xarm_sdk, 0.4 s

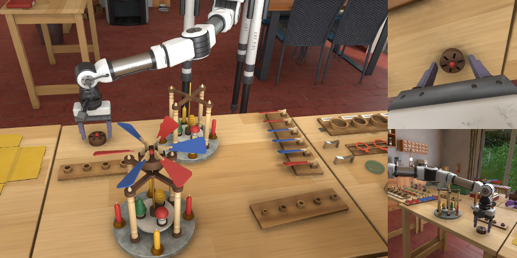R 738 -445 27, 0 0 -100, 19 -98 0, 74. Base. Camera 1594 -136 703, -80 2 -59, -1 100 5
arm.set_servo_cartesian([737.7, -444.8, 27.4, 180.0, -0.1, 11.1])
arm.set_gripper_position(575)
base.move(0.0, 0.0, 0.0)

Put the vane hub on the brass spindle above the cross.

arm.set_servo_cartesian([738.1, -444.3, 16.7, 179.9, -0.1, 11.1])
arm.set_gripper_position(382)
